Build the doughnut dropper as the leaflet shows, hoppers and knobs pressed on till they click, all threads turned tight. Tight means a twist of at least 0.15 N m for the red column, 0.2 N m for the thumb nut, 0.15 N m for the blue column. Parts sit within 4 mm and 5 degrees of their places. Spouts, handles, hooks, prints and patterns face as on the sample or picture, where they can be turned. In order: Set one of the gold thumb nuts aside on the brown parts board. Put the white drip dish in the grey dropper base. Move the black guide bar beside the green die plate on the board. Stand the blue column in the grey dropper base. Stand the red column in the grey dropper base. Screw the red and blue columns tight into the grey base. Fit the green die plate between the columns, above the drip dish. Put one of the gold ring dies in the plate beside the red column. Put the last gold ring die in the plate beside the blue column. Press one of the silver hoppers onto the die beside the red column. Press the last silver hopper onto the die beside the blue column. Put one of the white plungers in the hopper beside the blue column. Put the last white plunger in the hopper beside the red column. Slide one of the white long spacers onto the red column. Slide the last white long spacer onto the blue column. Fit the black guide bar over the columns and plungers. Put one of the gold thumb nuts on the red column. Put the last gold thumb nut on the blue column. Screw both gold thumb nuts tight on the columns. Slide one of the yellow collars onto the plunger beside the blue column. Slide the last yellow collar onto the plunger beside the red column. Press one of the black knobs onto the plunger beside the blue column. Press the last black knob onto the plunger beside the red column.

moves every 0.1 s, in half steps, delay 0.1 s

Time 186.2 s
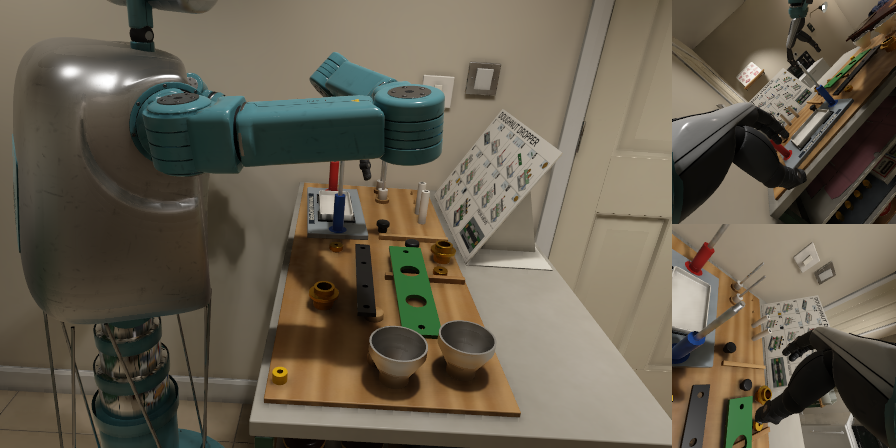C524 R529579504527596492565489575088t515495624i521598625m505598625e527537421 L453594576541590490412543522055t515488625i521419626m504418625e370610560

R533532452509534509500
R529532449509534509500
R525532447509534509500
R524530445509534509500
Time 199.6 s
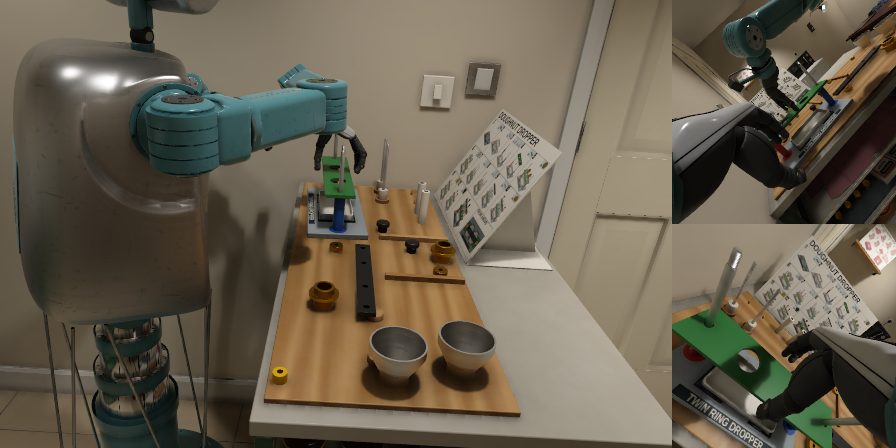C524 R506596556500600498600500506081t515499624i521595625m504595625e496545483 L453594576541590490412543522055t515488625i521419626m504418625e371610561

R528468488500492500500t500512500i500489500m500488500
R556474475500486502500t500503500i500499500m500499500
R580492464500480502500t500513499i500492499m500496499
R593510458500474500500t500502500i500497500m500497500e568500431
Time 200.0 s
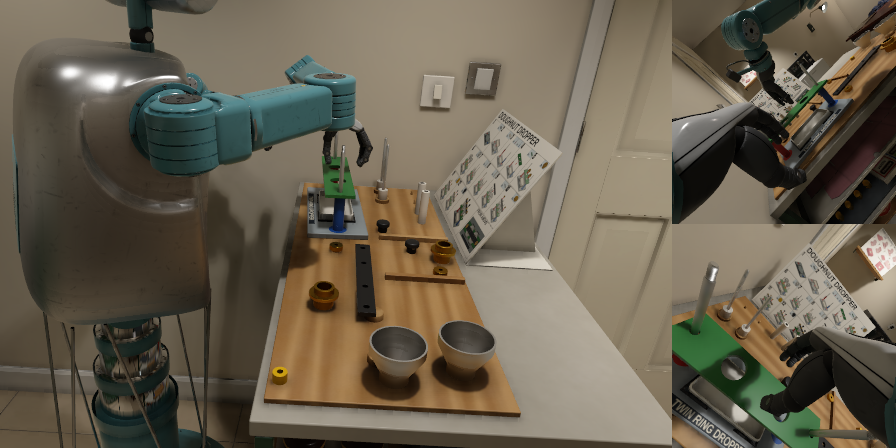C524 R512590554500600498599500512061t515509625i521585626m504584625e501542479 L453594576541590490412543522055t515488625i521419626m504418625e371610561

R597520455500472500500t500507500i500495500e565504422
R598520451502474500500t501518497i500488499m500491499e559508419
R593522442502474502500t500499500i500501500m500499500e554512415
R586522433500472502500i500502500
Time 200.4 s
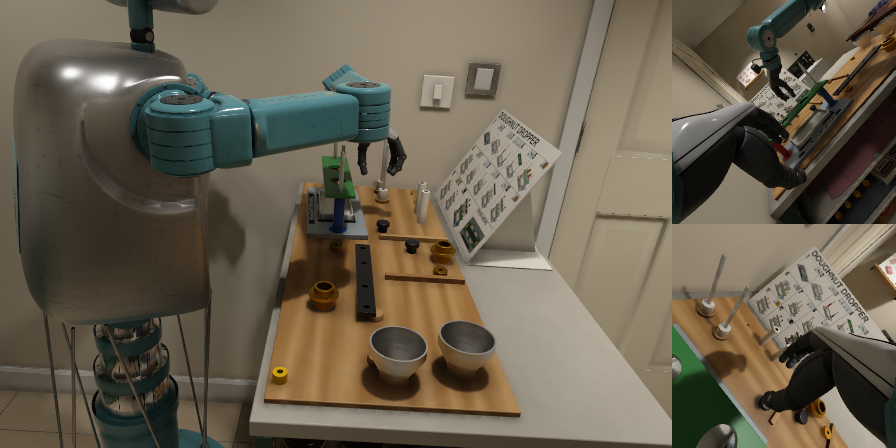C524 R535594543500600499594500533040t516522624i521576625m504579625e518544459 L453594576541590490412543522055t515488625i521419626m504418625e371610561

R577520426500472500500
R570520419500472500500
R562520412500472500500t500498500i500501500e528510397
R553522406500472500500e520508396
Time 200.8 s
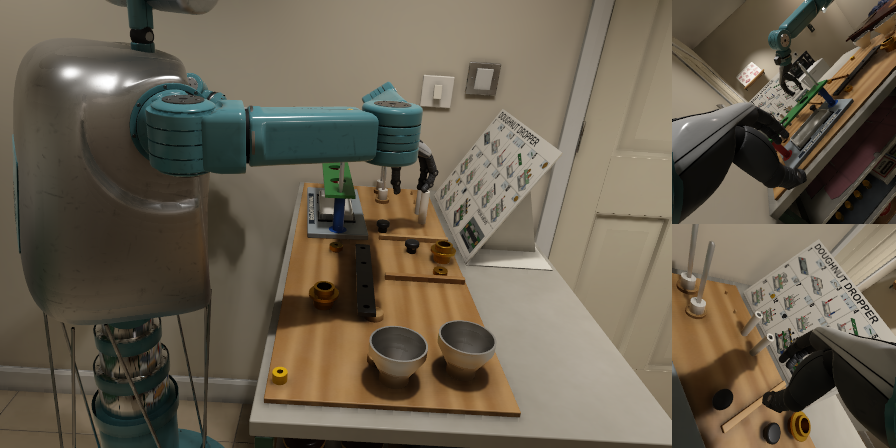C524 R550598529500600499587500550052t515514624i521581625m504581625e525546443 L453594576541590490412543522055t515488625i521419626m504418625e371610561

R549520404502474502500e511510392
R545522405502476502500e503512402
R539528421500478500500
R528540439500482500500
